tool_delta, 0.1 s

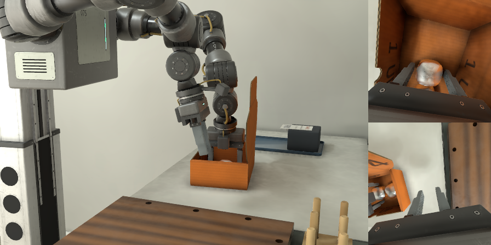R 50 264 975, 25 97 -6, -24 0 -97, 30. L 126 384 1206, 4 98 17, 97 1 -25, 73. Base. Camera 410, 0 20 98, 100 0 0

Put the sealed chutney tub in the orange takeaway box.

L501500495 B500500500
